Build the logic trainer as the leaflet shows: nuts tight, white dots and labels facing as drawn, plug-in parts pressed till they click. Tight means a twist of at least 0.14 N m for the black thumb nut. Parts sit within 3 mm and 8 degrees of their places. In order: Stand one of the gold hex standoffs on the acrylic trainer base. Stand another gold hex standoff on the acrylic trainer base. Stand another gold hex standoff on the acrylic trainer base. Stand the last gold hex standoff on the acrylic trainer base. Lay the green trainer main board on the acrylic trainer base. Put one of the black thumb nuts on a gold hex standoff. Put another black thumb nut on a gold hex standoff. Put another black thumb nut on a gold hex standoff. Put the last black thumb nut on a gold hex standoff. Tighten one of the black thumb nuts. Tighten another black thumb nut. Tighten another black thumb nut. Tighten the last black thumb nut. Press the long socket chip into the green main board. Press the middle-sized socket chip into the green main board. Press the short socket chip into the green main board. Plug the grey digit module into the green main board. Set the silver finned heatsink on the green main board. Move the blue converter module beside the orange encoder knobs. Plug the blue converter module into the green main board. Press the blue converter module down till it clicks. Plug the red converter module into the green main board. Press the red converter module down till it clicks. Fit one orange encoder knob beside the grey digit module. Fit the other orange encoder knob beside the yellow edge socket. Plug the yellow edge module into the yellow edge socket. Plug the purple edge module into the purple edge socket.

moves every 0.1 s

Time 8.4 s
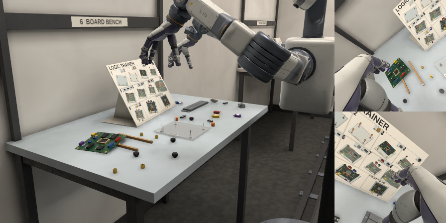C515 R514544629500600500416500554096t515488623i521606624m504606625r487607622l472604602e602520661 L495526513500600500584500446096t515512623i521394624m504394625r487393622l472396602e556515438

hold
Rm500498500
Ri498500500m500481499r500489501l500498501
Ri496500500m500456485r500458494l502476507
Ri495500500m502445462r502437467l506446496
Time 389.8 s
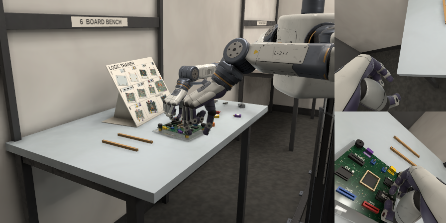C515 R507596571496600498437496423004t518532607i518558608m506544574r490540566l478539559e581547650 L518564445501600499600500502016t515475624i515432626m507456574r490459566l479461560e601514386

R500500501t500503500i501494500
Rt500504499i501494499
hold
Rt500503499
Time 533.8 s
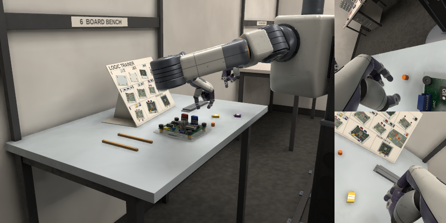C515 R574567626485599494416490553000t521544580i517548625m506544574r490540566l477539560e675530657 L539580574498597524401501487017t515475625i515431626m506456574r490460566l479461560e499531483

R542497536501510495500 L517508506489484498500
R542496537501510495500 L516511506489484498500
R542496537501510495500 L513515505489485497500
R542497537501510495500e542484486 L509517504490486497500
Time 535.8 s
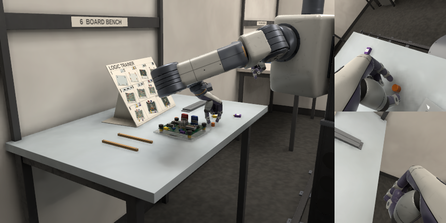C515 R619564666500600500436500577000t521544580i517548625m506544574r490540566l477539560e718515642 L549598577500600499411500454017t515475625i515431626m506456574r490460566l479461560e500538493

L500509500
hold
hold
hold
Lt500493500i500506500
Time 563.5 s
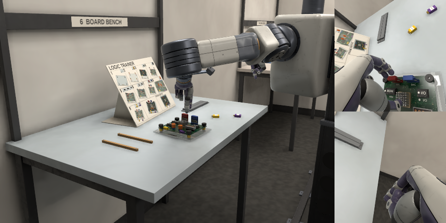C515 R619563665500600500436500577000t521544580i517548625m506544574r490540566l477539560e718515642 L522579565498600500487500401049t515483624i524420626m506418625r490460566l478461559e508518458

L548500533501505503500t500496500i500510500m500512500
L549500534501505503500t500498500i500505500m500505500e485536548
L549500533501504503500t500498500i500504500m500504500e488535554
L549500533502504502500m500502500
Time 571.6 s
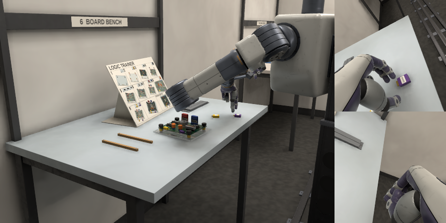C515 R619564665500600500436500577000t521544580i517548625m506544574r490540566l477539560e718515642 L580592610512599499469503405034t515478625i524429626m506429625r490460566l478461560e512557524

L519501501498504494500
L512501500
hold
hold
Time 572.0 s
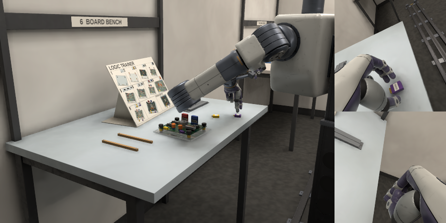C515 R619563665500600500436500577000t521544580i517548625m506544574r490540566l477539560e718515642 L584592610515599498467503406034t515478625i524429626m506429625r490460566l478461560e514559526

hold
hold
L501505504
L503510508
L503514508500500499500
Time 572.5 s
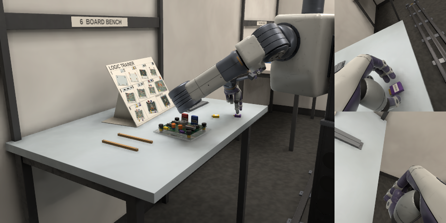C515 R619563665500600500436500577000t521544580i517548625m506544574r490540566l477539560e718515642 L584595612515599498467503406034t515478625i524429626m506429625r490460566l478461560e514560527

L502514506
L501515503
L501514500
L500509499
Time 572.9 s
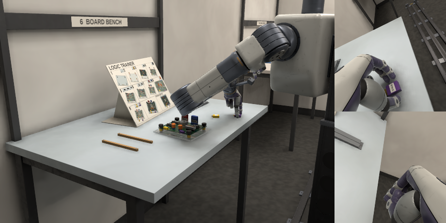C515 R619563665500600500436500577000t521544580i517548625m506544574r490540566l477539560e718515642 L585600613516599498467503406034t515478625i524429626m506429625r490460566l478461560e516562527

L500504500
hold
hold
L500496500m500499500
L500489499
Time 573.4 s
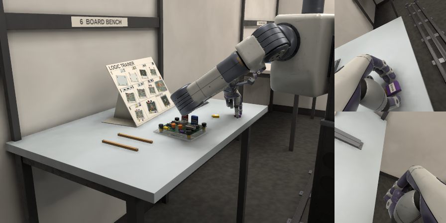C515 R619564665500600500436500577000t521544580i517548625m506544574r490540566l477539560e718515642 L585599613516599498467503406035t515478625i524429626m506429625r490460566l478461560e516562527

L499484498
L498484496
L497486493
L497489492
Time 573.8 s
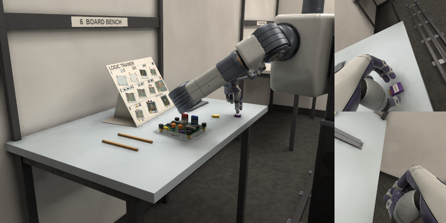C515 R619563665500600500436500577000t521544580i517548625m506544574r490540566l477539560e718515642 L584593611516599498467504406035t515478625i524429626m506428625r490460566l478461560e515560527

L498494494
hold
hold
hold
L492499500
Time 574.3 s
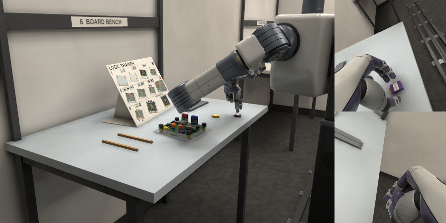C515 R619564666500600500436500577000t521544580i517548625m506544574r490540566l477539560e718515642 L584592610516599498467503406035t515478625i524429626m506428625r490460566l478461560e514559526

L482497499500499500500
L469498499500494500500
L461499498500489501500
L458500497500487500500
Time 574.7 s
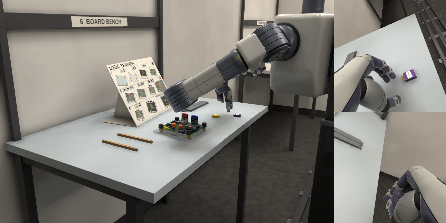C515 R619564665500600500436500577000t521544580i517548625m506544574r490540566l477539560e718515642 L571592609516599499476503403035t515478625i524429626m506428625r490460566l478461560e510557520

L460500497500487500500e489491477
L466501498500490500500
L475501499500494501500
L487501500
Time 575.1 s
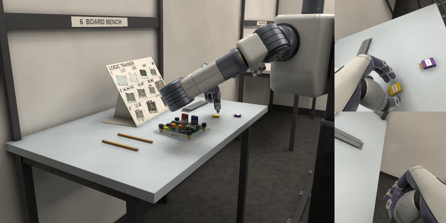C515 R619563665500600500436500577000t521544580i517548625m506544574r490540566l477539560e718515642 L558592608516599501488503401035t515478625i524429626m506428625r490460566l478461560e507554512

L495501500
hold
hold
L501505504500501500500
L501510508
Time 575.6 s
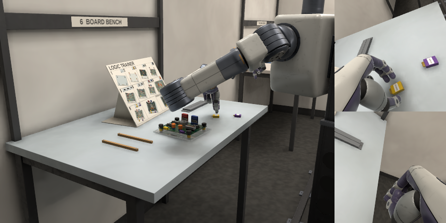C515 R619563665500600500436500577000t521544580i517548625m506544574r490540566l477539560e718515642 L558593609515599501488503401035t515478625i524429626m506428625r490460566l478461560e507554511

L502514508500501499500
L501515506
L501515503
L500514501
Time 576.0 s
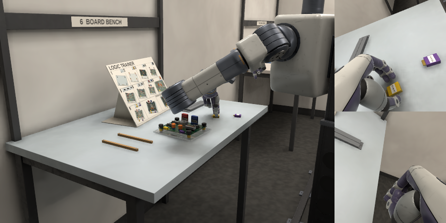C515 R619564665500600500436500577000t521544580i517548625m506544574r490540566l477539560e718515642 L558599611516599501487503401035t515478625i524429626m506428625r490460566l478461560e508556513

L500509500
hold
hold
Lt500494500i500506500m500505500
hold
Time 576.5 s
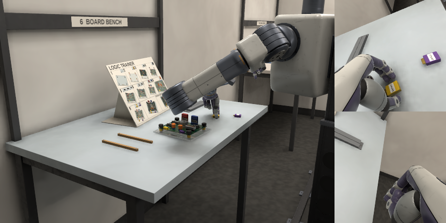C515 R619563665500600500436500577000t521544580i517548625m506544574r490540566l477539560e718515642 L558600611516599501487503401033t515478625i524430626m506429625r490460566l478461560e509557513

Lt500494500i500506500m500505500
Lt500494500i500506500m500505500
Lt500494500i500506500m500505500
Lt500494500i500506500m500505500
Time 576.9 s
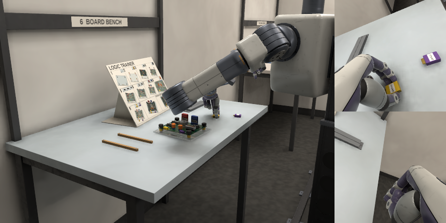C515 R619563665500600500436500577000t521544580i517548625m506544574r490540566l477539560e718515642 L558600611516599501487504401020t515472625i524437626m506436625r490460566l478461560e509557513

Lt500499499i500501499m500505500
Lt500491497i499505498m500503498
Lt501480494i498510497m500507497r500499498l501500498
Lt503470489i497514495m499511494r500500497
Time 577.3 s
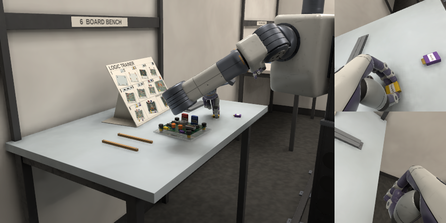C515 R619564666500600500436500577000t521544580i517548625m506544574r490540566l477539560e718515642 L558600611516599502487504401018t515471625i524439626m506438625r490460565l479461559e509557513

Lt503469488i497515494m499512494r500500497l501500497
Lm499513494r500500497
Li498516494r500500497l501500498
Lr500500497l500500498
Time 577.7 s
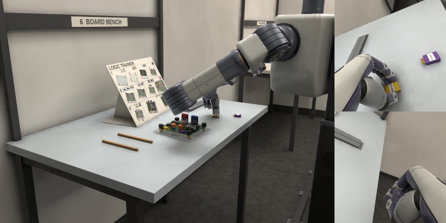C515 R619563665500600500436500577000t521544580i517548625m506544574r490540566l477539560e718515642 L558600611516599501487504401016t515470624i524439625m506438625r490460561l479461556e509557513

Lr500500497l500500498
R499500499 L500499500500501500500
R492501492 L500490500500502500500r500499497l500499498
R483503484500499501500 L500477500500503500500
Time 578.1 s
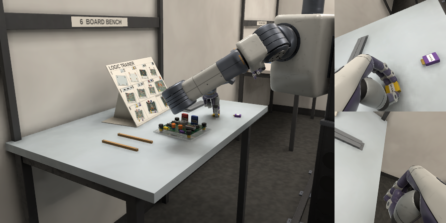C515 R617564664500600500436500577000t521544580i517548625m506544574r490540566l477539560e717515643 L558598611516599501485503401016t515470624i524439625m506438625r490459558l479460553e508556513

R473505473500496503500 L500461501500509500500
R465506465500493504500 L499450501500515500500r499499499l500499499
R461506461499492505500 L497444499500518500500
R459506460499491506500 L495445495500520500500
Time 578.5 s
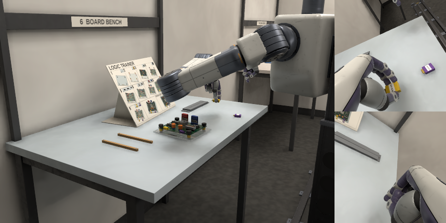C515 R603566649494600499429497571000t521544580i517548625m506544574r490540566l477539560e707520649 L558578611516599498466503406016t515470624i524439625m506438625r490458557l478459552e504547517

R460507460499490507500e465514515 L489451489500521500500r500499499l500499499
R460507459499490507500 L482457483500521500500
R460506459499490507500 L475467476499520499500
R459507459498489508500 L470477471499520499500
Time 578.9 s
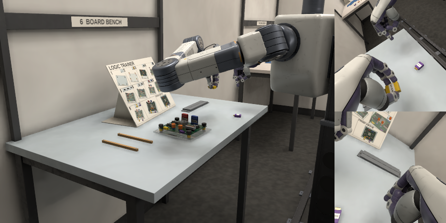C515 R586569632485599496421490560000t521544580i517548625m506544574r490540566l477539560e691527655 L550562603514599493440503420016t515470624i524439625m506438625r490458556l478458551e500537515

R459507460498489508500 L467488468499520499500
R460507460498489508500e458519503 L466495467500521500500
R460506460497489507500 L466499468500521500500
R460506461497489507500 L467500468499521500500
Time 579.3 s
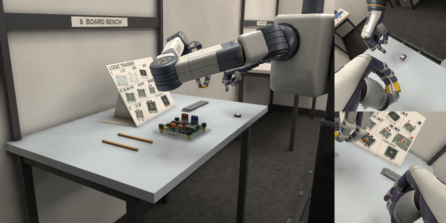C515 R569571616476597489414484547000t521544580i517548625m506544574r490540566l477539560e674535656 L537560589512599490420504440016t515470624i524439625m506438625r490458556l478458551e498535506

R459507460497489508500 L467501468499520500500
R460507460497489508500e460520492 L467501468499520500500e498492485
R459507460496489508500e461518491 L467501467499521500500
R459507460496489507500e461517489 L467500467499521500500
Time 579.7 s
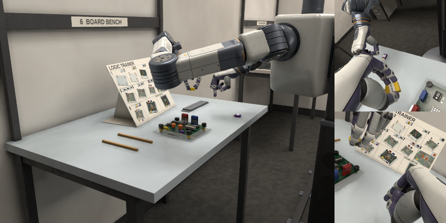C515 R553574599469593480409477535000t521544580i517548625m506544574r490540566l477539560e657543653 L523560576509599487406504466016t515470624i524439625m506438625r490458556l478458551e497532499

R460507461496489507500e463518486 L468501468499520500500
R459506461496489507500e463516484 L468501469499520501500
R459507461496490506500e463515482 L468501468499520501500t505471488r500499500e498490491
R459507461496490506500e463513480 L467501467499521501500e497481489
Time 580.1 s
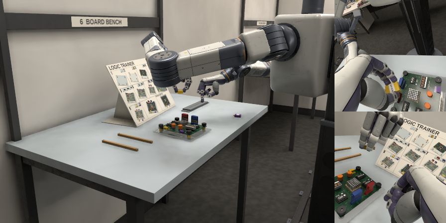C515 R536577582465589470407470522000t521544580i517548625m506544574r490540566l477539560e641550646 L511560563504599485400503494016t515470624i524439626m506438625r490457556l478458551e497529495

R459508461496490506500e463512478 L466504466499521500500e497476487
R460510461495491506500e465511476 L467509467499520500500e497476488
R462516464495492505500 L469518469500520500500e499482489
R466521469496492504500 L472527472500521501500e499486494
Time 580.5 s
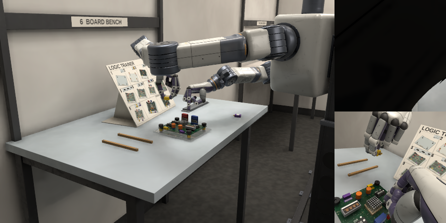C515 R520581566463584460407465512000t521544580i517548625m506544574r490540566l477539560e627554636 L497565549500599484403503522016t516469624i524439626m506438625r490457556l478458551e496520490

R478525480497494503500 L479539479500521501500e499493500
R490524491498497502500 L486547486499520500500e500504504
R498517499 L494552494500519500500e500514511
R500507502500500501500 L498551498500518501500e501517512
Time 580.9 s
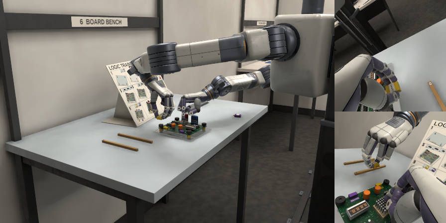C515 R516589562463582456407463509000t521544580i517548625m506544574r490540566l477539560e623558631 L492584544495599485413504549016t516469624i524439626m506438625r490457556l478458551e496521491

L500543500500513501500e501514511
L500532500500508500500
L500517500500504500500
L501506500
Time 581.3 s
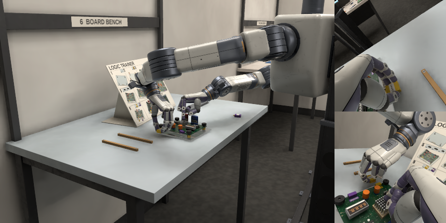C515 R516589562463582457408463508000t521544580i517548625m506544574r490540566l477539560e623558631 L492596544494599485418504558016t516469624i524439626m506438625r490457556l478458551e496526495

hold
Lt503471489
L500500500
R500503500
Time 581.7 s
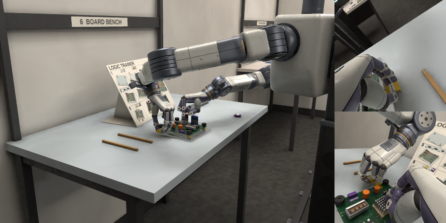C515 R516589562463582457408463509000t521544580i517548625m506544574r490540566l477539560e623558631 L492596544493599485418503558016t515470624i524439626m506438625r490457556l478458551e496526495

R500509499
R500514499
R500515499
R500518500
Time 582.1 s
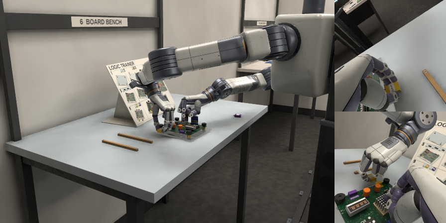C515 R516591562461581456408461508000t521544580i517548625m506544574r490540566l477539560e624560630 L493595544493599485418503558016t515470624i524439626m506438625r490457556l478458551e496526495

R500518500 L498501500
R499518500
hold
Ri500499500
Ri500498499
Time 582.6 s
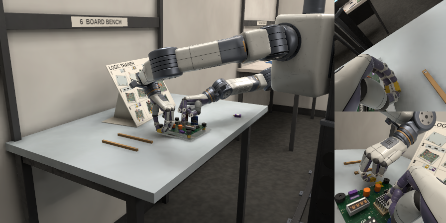C515 R516591562461581456409460508000t521545580i517549625m506544574r490540566l477539560e624561629 L493595544493599485418503558016t515470624i524439626m506438625r490457556l478458551e496526495

Rt500499501
Ri500499500
Ri500501500
hold
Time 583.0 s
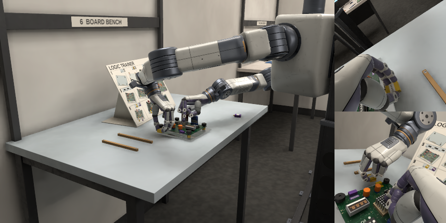C515 R516591562461581456408461508000t521544580i517548624m506544574r490540566l477539560e624561629 L492595544493599485418503558016t515470624i524439626m506438625r490457556l478458551e496526495

L498502502
L497502503
L497502504500501499500
L497501504
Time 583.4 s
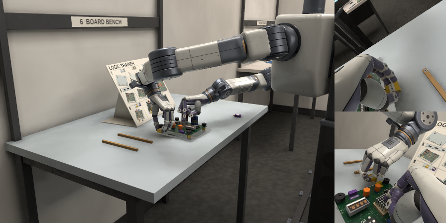C515 R516591562461581456408461508000t521544580i518547624m506544574r490540566l477539560e624561629 L492595545493599485419503558016t515470624i524439626m506438625r490457556l478458551e496526496

Ri499502501 L498501503
L499501502
L500502502
Ri499501500 L501502503
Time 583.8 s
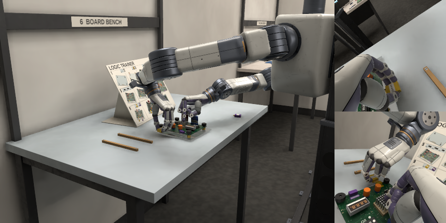C515 R516591562461581456408461508000t521544580i517548625m506544574r490540566l477539560e624561629 L493595546493599485419503558016t515470624i524439626m506438625r490457556l478458551e496527497

R499518500 L501502504500501499500
L501502505501502499500
Rt499499501i499502501 L501502505501503500500
L502502506500503500500
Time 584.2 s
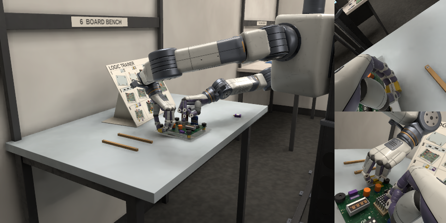C515 R516591562461581456408461508000t521544580i517548624m506544574r490540566l477539560e624561629 L493596547493599486420503560016t516470625i524439626m506438625r490457556l478458551e496527498

L502502506
L502502507500502499500t500471489m499511496
L503502507501502499500
L503502507501502499500
